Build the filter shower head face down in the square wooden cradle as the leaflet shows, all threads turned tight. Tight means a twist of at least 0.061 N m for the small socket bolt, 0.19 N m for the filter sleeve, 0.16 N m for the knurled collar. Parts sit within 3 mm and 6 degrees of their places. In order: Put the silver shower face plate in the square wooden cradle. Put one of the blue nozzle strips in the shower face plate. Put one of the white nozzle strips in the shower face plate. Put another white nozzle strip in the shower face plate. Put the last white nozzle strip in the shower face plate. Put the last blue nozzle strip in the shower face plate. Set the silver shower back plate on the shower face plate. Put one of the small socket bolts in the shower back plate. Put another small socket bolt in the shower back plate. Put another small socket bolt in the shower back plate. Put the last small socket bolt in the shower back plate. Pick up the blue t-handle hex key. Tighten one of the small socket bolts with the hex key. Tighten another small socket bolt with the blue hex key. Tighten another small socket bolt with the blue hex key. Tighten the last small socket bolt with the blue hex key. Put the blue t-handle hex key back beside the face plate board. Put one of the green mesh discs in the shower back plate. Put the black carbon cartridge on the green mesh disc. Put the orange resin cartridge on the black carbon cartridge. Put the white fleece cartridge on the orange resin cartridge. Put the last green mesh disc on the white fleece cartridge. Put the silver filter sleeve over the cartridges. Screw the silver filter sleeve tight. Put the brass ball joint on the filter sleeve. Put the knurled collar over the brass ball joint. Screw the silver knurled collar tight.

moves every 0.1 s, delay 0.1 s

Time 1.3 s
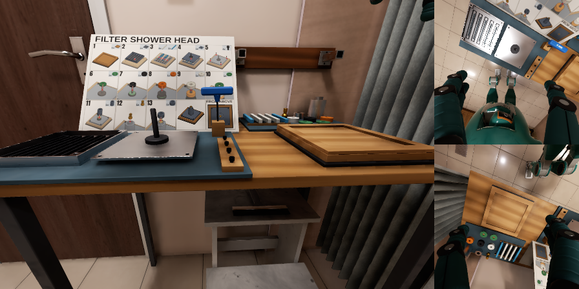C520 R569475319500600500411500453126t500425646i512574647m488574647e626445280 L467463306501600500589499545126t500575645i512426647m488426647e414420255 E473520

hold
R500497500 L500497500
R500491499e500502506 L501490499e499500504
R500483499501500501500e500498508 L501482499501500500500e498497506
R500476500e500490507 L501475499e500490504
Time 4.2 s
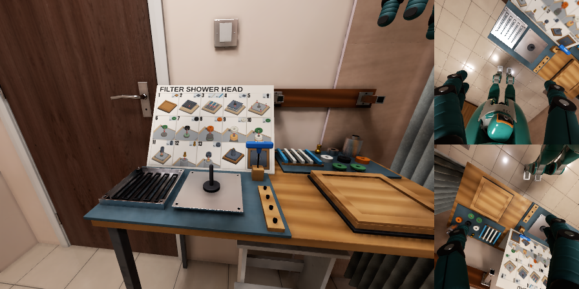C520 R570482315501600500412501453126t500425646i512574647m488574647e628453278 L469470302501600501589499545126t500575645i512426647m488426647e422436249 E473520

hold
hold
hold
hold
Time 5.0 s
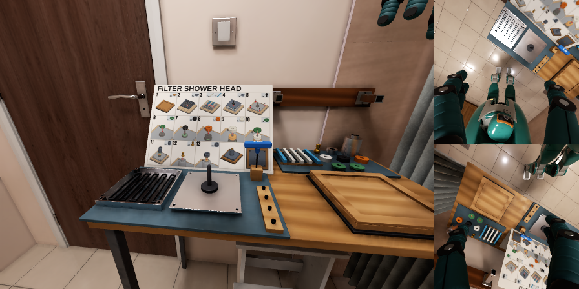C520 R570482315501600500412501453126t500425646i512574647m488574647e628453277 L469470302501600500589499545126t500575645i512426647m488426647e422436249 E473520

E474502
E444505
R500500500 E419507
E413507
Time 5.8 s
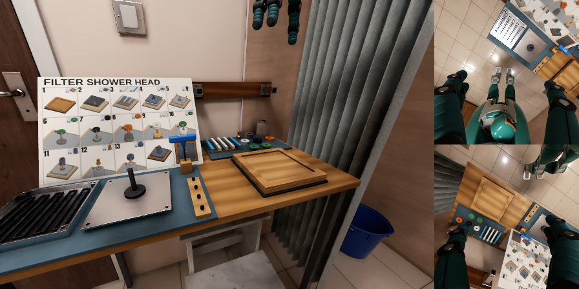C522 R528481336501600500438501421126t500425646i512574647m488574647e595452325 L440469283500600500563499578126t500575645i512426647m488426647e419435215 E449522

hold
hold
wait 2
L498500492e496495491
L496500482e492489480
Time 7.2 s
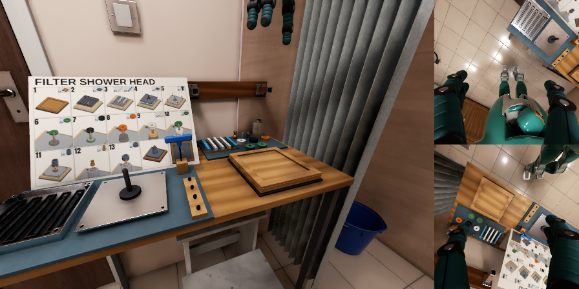C522 R526481337501600500439501421126t500425646i512574647m488574647e594452326 L431469248500600501562499578126t500575645i512426647m488426647e407430182 E448522

L489499455
L490500461
L492500470
L495500479e502501478
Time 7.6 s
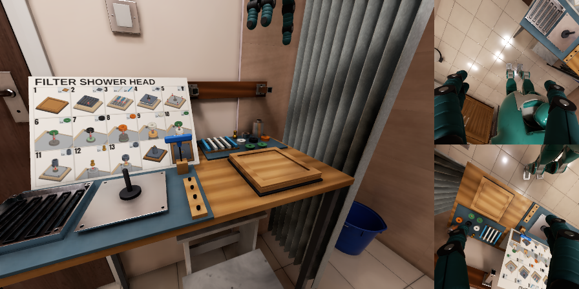C522 R526481337501600500439501421126t500425646i512574647m488574647e594452326 L427469229500600501562499578126t500575645i512426647m488426647e405433163 E448522

L497500489e502499488
hold
L500500500
hold
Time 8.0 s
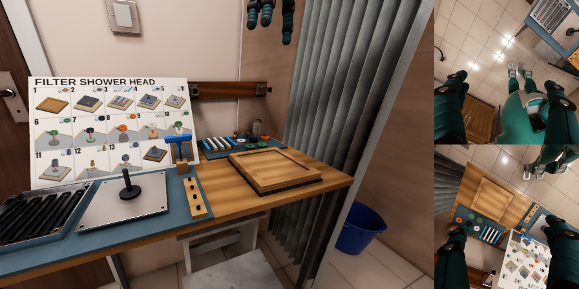C522 R526481337501600500439501421126t500425646i512574647m488574647e594452326 L426469225500600501562499578126t500575645i512426647m488426647e406434157 E448522

hold
hold
R498502499499499501500
R495504498497499503500
R492506497496498505500
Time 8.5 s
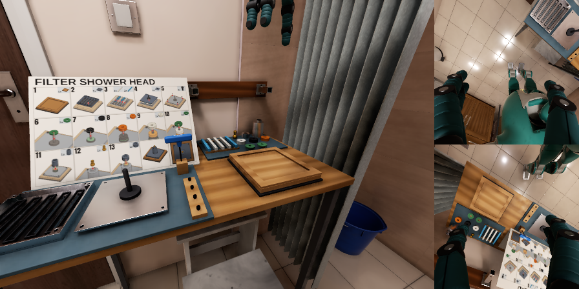C522 R525482336500600499440499420126t500425646i512574647m488574647e594452326 L426469225500600501562500578126t500575645i512426647m488426647e406433157 E448522

R490507495495498506500
R488508493494497508500
R485509492493497510500
R482509491492497512500
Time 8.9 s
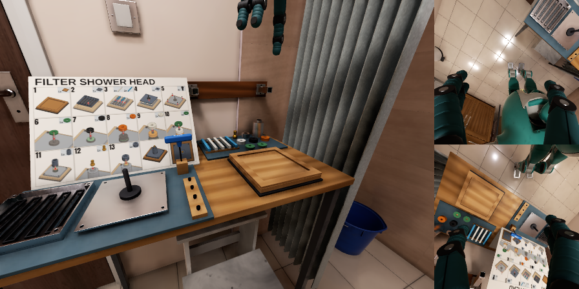C522 R521485334490599491444487418126t500425646i512574647m488574647e595454326 L426469225500600501562500578126t500575645i512426647m488426647e406434157 E448522

R480509490491497513500e503513502
R477508489490496515500e502515503
R474506488489497517500
R473504487488498519500
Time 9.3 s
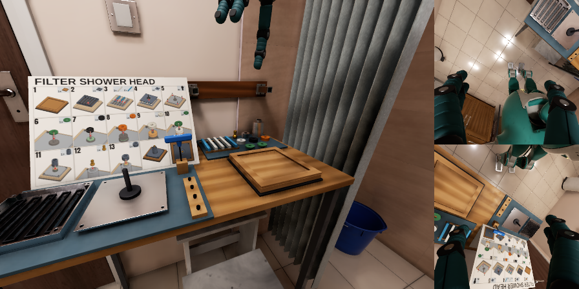C522 R511488329471593477453465419126t500425646i512574647m488574647e596459327 L426469225500600500562500578126t500575645i512426647m488426647e405434157 E448522

R471503487487499520500
R469500488486500521500e503520502
R468496489486502522500
R467493491485503524500
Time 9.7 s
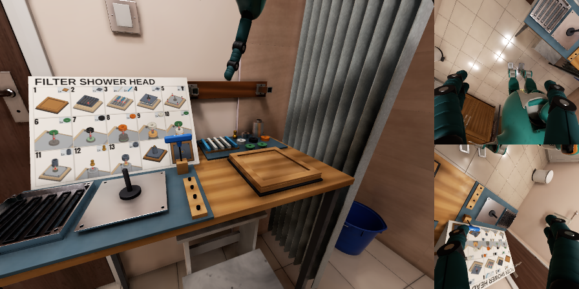C522 R497489323447574460467438429126t500425646i512574647m488574647e598465327 L426469225500600500562500578126t500575645i512426647m488426647e405433157 E448522

R467490494485505524500
R467489499484508524500
R468487504483510524500e499526501
R469488509483513523500e499525500
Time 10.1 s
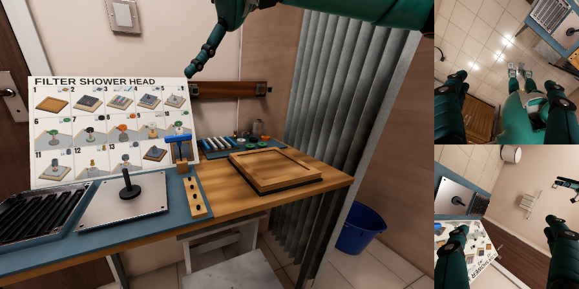C522 R482484321422541453488416447126t500425646i512574647m488574647e598475328 L426469225500600501562500578126t500575645i512426647m488426647e405433157 E448522

R470490514483515521500e498527500
R472495520482517518500e494528501
R474500525481519515500e494529500
R476508527481521512500e492528500
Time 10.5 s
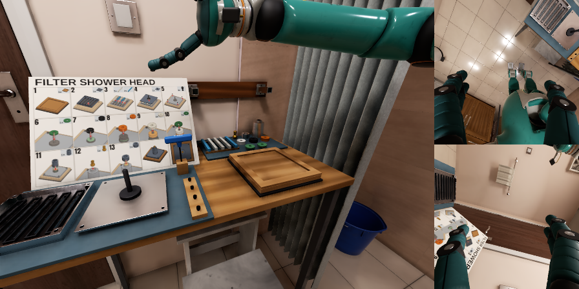C522 R470480328406506467504404471126t500425646i512574647m488574647e596486329 L426469225500600501562500578126t500575645i512426647m488426647e406433157 E448522

R478514527481522509500e491525500
R481519526482522504500e491522500
R485521521483521500500e491515501
R490520515485519496500e493505502
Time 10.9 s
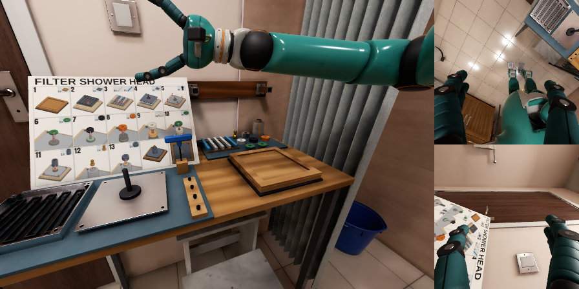C522 R461486340400491499509401495126t500425646i512574647m488574647e593497329 L426469225500600501562500578126t500575645i512426647m488426647e406433157 E448522

R495515510487517492500e496495504
R499509506491515488500e497486506
R502505503494512485500e496482507
R504502501497509484500e495479507
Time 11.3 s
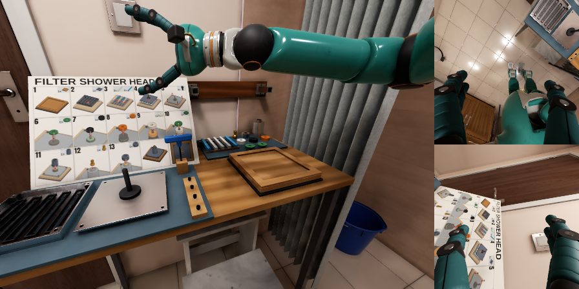C522 R459492345403505523497401510126t500425646i512574647m488574647e590496330 L426469225500600500562500578126t500575645i512426647m488426647e405433157 E448522

R506504499499507482500e494478507
R509506497501506479500e494480507
R512510496504503476500e494481506
R517515496507500473500e495482504
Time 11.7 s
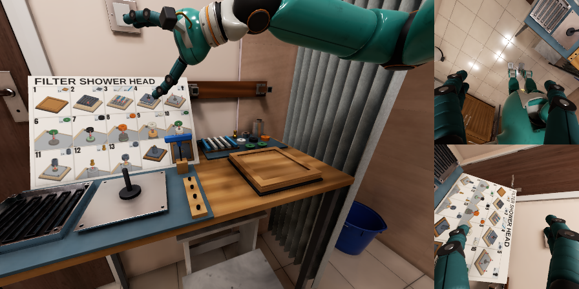C522 R462494344411532533471405512126t500425646i512574647m488574647e588487333 L426469225500600500562500578126t500575645i512426647m488426647e405433157 E448522

R521517498510497471500e496482503
R523517500511494471500e496484503
R524517500510491472500e496486502
R523514500509490473500e496489503
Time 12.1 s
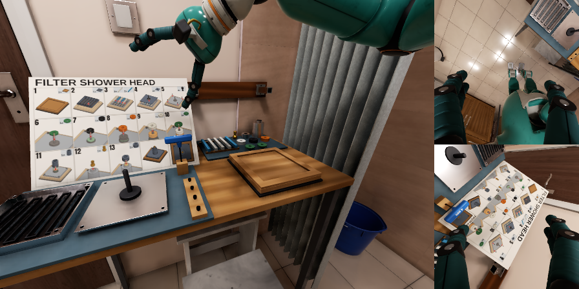C522 R472503344429561535434425497126t500425646i512574647m488574647e586480335 L426470225500600500562500578126t500575645i512426647m488426647e406433157 E448522

R524509499509488475500e497487501
R524510497507487476500e498489501
R523506496506487478500e498492502
R523507495504486479500e498492501
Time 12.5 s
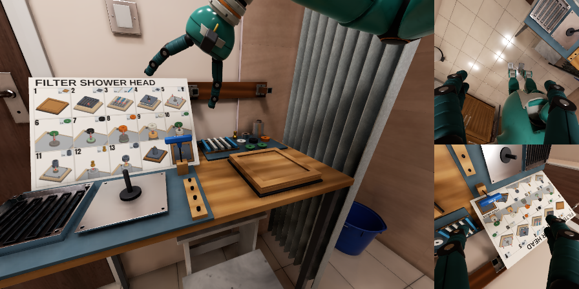C522 R483507343449579533414455475126t500425646i512574647m488574647e586476335 L426470225500600501562500578126t500575645i512426647m488426647e406434156 E448522

R522505494503486481500e500491500
R521500494503487483500e499491500
R520504493501487484500e498496501
R517500494500488486500e498495501
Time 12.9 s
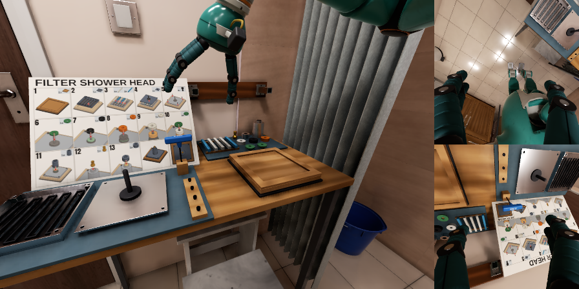C522 R493509340466590527412480456126t500425646i512574647m488574647e585472335 L426470225500600500562500578126t500575645i512426647m488426647e406434157 E448522

R516499495500489488500e499495500
R514499495500490490500e499497500
R512499495499491491500
R510499496499493493500
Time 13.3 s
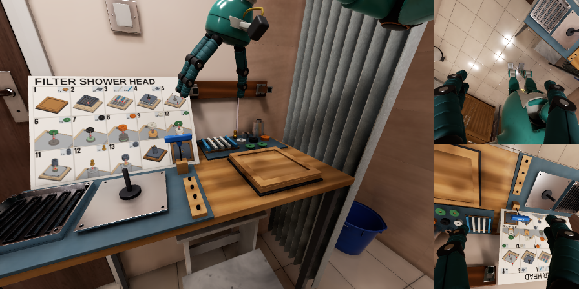C522 R500508338478595522419494442126t500425646i512574647m488574647e585470335 L426469225500600501562500578126t500575645i512426647m488426647e405433157 E448522

R508499497500495494500
R506500498500496496500
R503500499
hold
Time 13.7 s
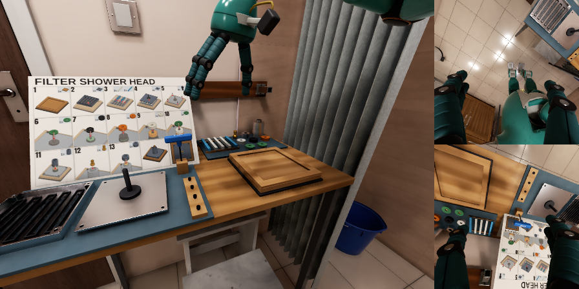C522 R503508336483596520423500436126t500425646i512574647m488574647e585468335 L426469225500600500562500578126t500575645i512426647m488426647e406433157 E448522

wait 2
Rt500498499i500502499m500502499
Rt500491495i500509496m500509496
Rt500482488i500519489m500519489
Rt500478483i500524484m500524484
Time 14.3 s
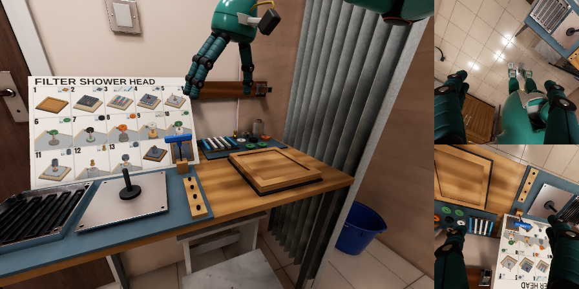C522 R503508336483596520423500436126t500420643i512579644m488579644e585468335 L426469225500600500562500578126t500575645i512426647m488426647e405433157 E448522

Rt500482485i500520486m500520486
hold
hold
hold
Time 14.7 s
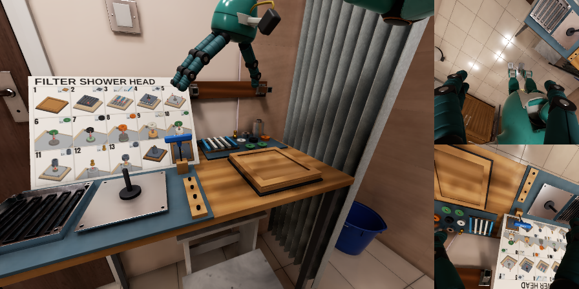C522 R503508336483596520423500436126t500399626i512601630m488601630e585468335 L426469225500600500562500578126t500575645i512426647m488426647e406433157 E448522

hold
R493503497499504500500t500505504i500491505m500491505
R484506494498509500500t500502503i500499501m500499501
R475510492497514500500t500507505i500496503m500496503
R469512490497517500500t500503502i500497501m500497501
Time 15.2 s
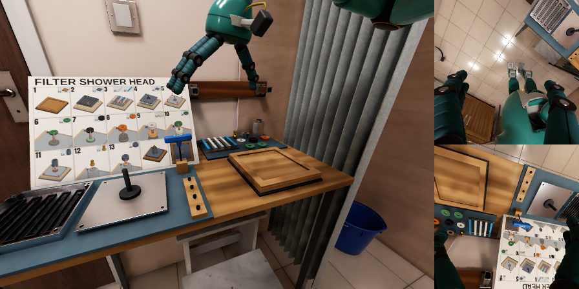C522 R500510335484597520419499442126t500401628i512597632m488597632e580471337 L426469225500600501562500578126t500575645i512426647m488426647e405433157 E448522

R467513488497519500500t500505505i500496502m500496502e453514512
R467512487497519501500t500502503i500496502m500496502e457503508
R467512487497519501500t500504503i500496502m500496502e460499506
R467514487497519501500t500510506i500491505m500491505e460499504
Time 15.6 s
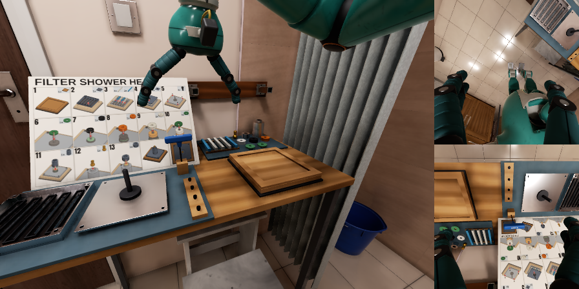C522 R487515330489597520406497466126t500406633i512594634m488594634e561477342 L426469225500600501562500578126t500575645i512426647m488426647e406433157 E448522

R467513489497520501500t500502501i500498501m500498501e462499501
R468513488497520501500t500506504i500496502m500496502e463500499
R468513488497519501500t500497498i500502499m500502499e464501497
R467513488497519501500e464506496
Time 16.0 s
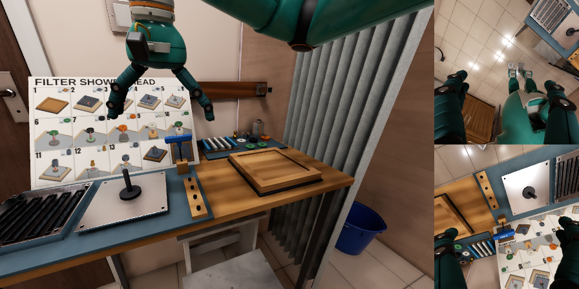C522 R473521325494598518400495495126t500411636i512589637m488589637e543477343 L426469225500600501562500578126t500575645i512426647m488426647e406433157 E448522

R467513488496519502500
R467514488496519501500
R467512489497519501500
R468513488497519501500
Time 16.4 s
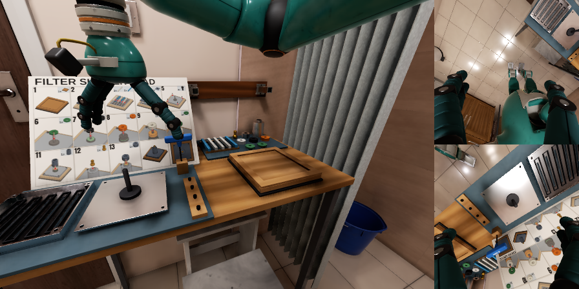C522 R458527320497599514403494524126t500409635i512590636m488590636e527481340 L426469225500600500562500578126t500575645i512426647m488426647e406433157 E448522

R468513488497519501500
R468513489497519501500
R467513489497519502500
R467513488497519502500
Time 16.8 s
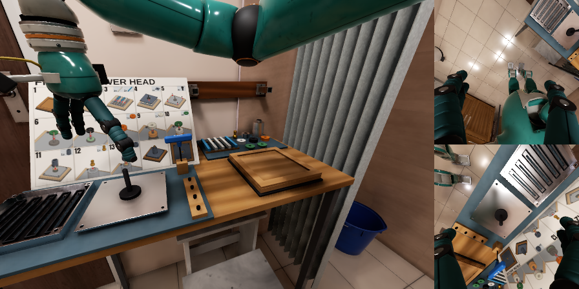C522 R445533315500599510414495551126t500409635i512590636m488590636e513485334 L426469225500600500562500578126t500575645i512426647m488426647e406433157 E448522

R467513488497519501500
R467514488497519501500
R468514488497519501500
R468513488497520501500
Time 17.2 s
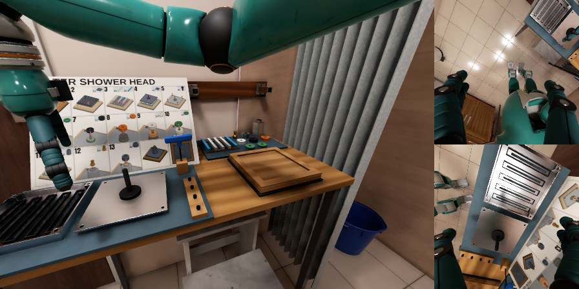C522 R430539310501600506432497573126t500409635i512590636m488590636e500489326 L426469225500600500562500578126t500575645i512426647m488426647e406433157 E448522

R467512489498519501500
R468513489498518501500
R474511490498515502500
R481508493498512502500
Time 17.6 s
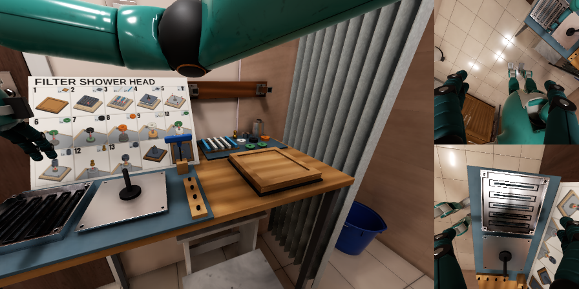C522 R417544305502600501456500590126t500409635i512590636m488590636e489491314 L426469225500600500562500578126t500575645i512426647m488426647e406433157 E448522

R489504497499507501500
hold
hold
hold
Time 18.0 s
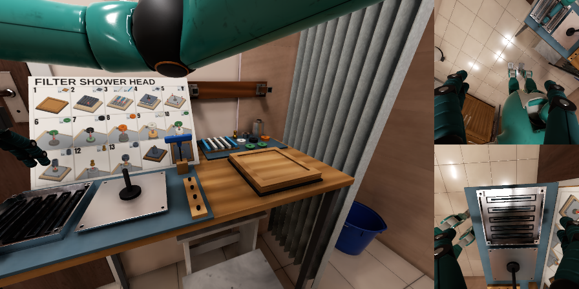C522 R411547303501600500467501594126t500409635i512590636m488590636e485491309 L426469225500600500562500578126t500575645i512426647m488426647e406433157 E448522

R500500500
Re500508497
Re500515493
R500500500e499518491
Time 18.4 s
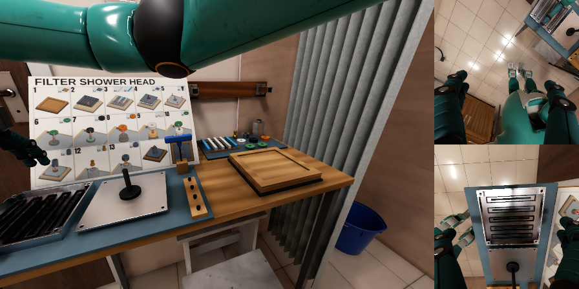C522 R411547303500600500466500594126t500409635i512590636m488590636e485492309 L426469225500600500562500578126t500575645i512426647m488426647e406433157 E448522

Re499516490
Re499515489
Re498513488
R500500501e498512489
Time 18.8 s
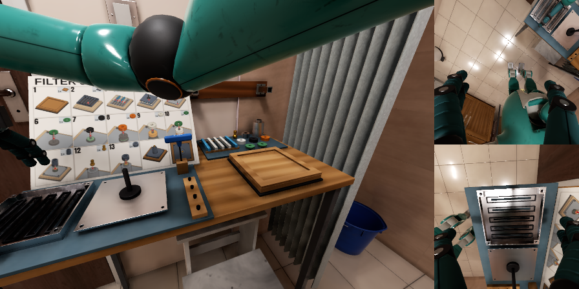C522 R411546303500600499466501594126t500409635i512590636m488590636e484499304 L426469225500600500562500578126t500575645i512426647m488426647e406433157 E448522

Re499508493
hold
hold
hold
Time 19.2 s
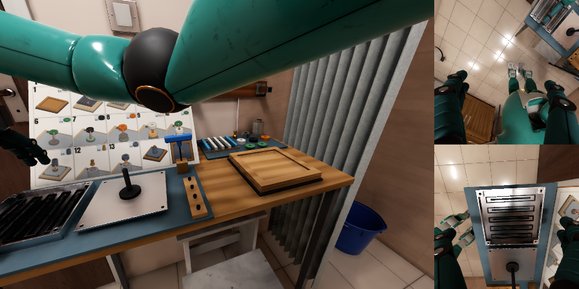C522 R411546303501600499466501594126t500409635i512590636m488590636e484502301 L426469225500600500562500578126t500575645i512426647m488426647e405433157 E448522

R500502500
R501509502500500501500
R503517505
R505522508
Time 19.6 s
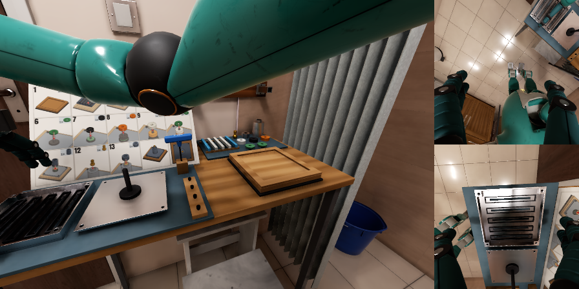C522 R412549304500600500466500594126t500409635i512590636m488590636e484503302 L426469225500600501562500578126t500575645i512426647m488426647e406433157 E448522

R505523508501501500500
R503521505
R501516502
R500513501
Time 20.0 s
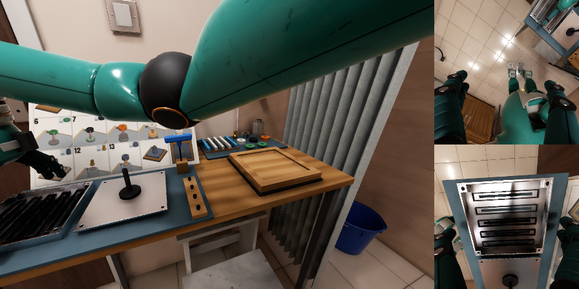C522 R413558306500600500467500594126t500409635i512590636m488590636e487508302 L426469225500600500562500578126t500575645i512426647m488426647e405433157 E448522

R500511501
R500507500
hold
R500500500
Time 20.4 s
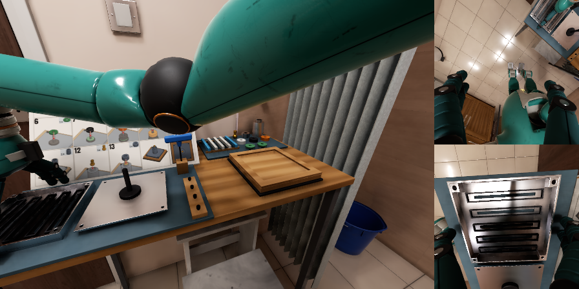C522 R413562306500600500467500594126t500409635i512590636m488590636e487509301 L426469225500600501562500578126t500575645i512426647m488426647e405433157 E448522

Rt500502502i500496503m500496503
Rt500510507i500488508m500488508
Rt500511508
Rt500501501i500499501m500499501
Rt500505502i500496501m500496501
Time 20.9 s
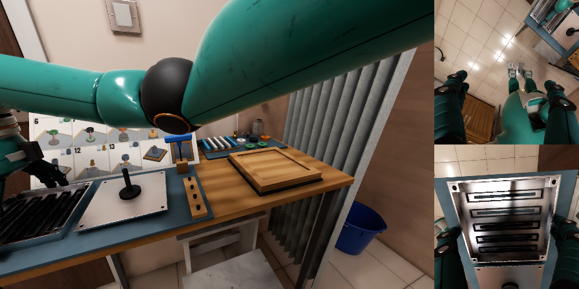C522 R413562306500600501467500594126t500416640i512582642m488582642e487509301 L426469225500600500562500578126t500575645i512426647m488426647e405433157 E448522

Rt500511504i500491503m500491503
Rt500517507i500486506m500486506
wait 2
R500501500
hold
R500500500
R500495500
R500489500
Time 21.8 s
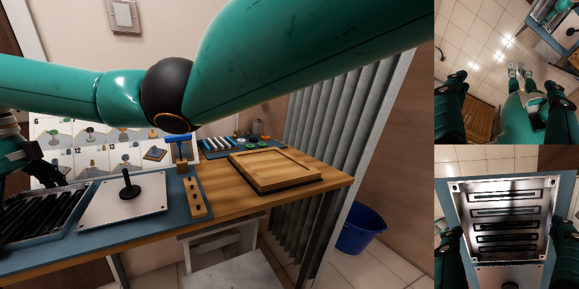C522 R413562307500600501467499594126t500418641i512580643m488580643e487509301 L426469225500600500562500578126t500575645i512426647m488426647e405433157 E448522

R500480500
R501474500
R503464500
R508456501e502485512
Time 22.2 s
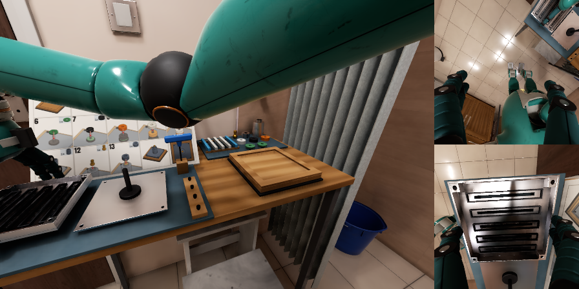C522 R414554307500600501467499594126t500418641i512580643m488580643e487507303 L426469225500600501562500578126t500575645i512426647m488426647e405433157 E448522

R519454502e511486523
R533460503e522488534
R545476504e534495540
R552490505499500500500e544497541
